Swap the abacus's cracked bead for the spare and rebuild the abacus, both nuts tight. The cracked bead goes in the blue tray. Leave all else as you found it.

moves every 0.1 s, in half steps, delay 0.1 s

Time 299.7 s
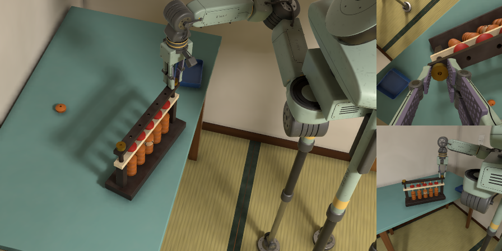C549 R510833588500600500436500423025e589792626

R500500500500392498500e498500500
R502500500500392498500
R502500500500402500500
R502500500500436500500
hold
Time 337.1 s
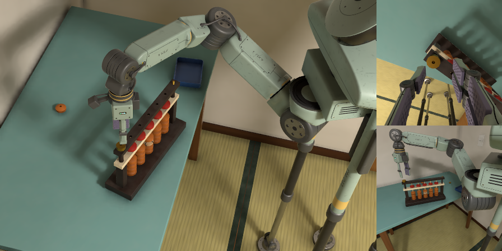C549 R474823522500600500485500599044e536779585

R499500496498502500500
hold
R500500500
hold
R500508500
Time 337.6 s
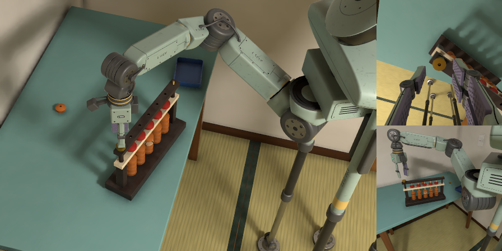C549 R474823521500600500486500599044e535780585

R500520502
R500534502
R500542500
R500538500
R500526500
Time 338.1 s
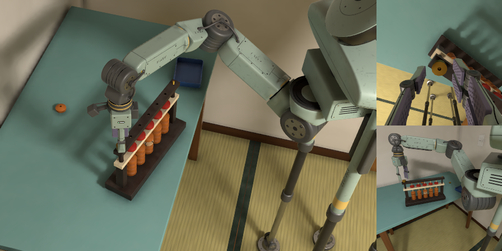C549 R474831521500600500486500599044e535783587

R500512500
hold
R500500500
hold
R500500500500500500472
hold
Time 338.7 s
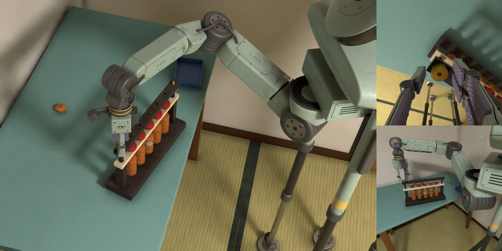C549 R474833521500600500486500599044e535784587

hold
hold
hold
hold
hold
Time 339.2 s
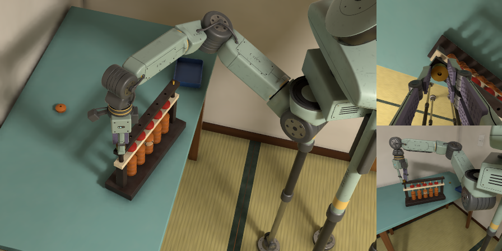C549 R474833521500600500486500599026e535784587

hold
R500500500500492500500
R500500500500454500500
R500500500500414500500
R500500500500396500500
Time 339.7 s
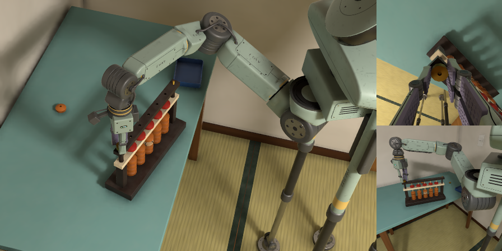C549 R474833521500600500454500589025e534786587

R498500500500394500500
R498500500500394500500
R498500500500394500500
R498500500500392500500
R498500500500390500500
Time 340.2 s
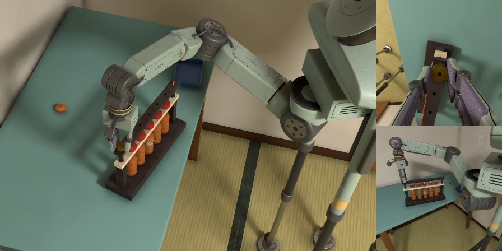C549 R474833521500600500400500509025e531793588

R498500500500390500500e500498500
R498500500500392500500
R498500498500390500500
R498500498500390500500e500498498
R498500498500394500500e504486499
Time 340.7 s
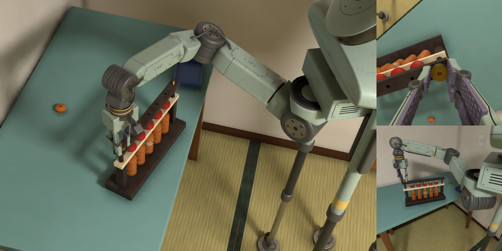C549 R474833521500600500440500420025e531794588

R500500498500392500500
R500500498500392500500e498506498
R500500498500390500500e504490499
R500500498500392500500
R500500498500400500500
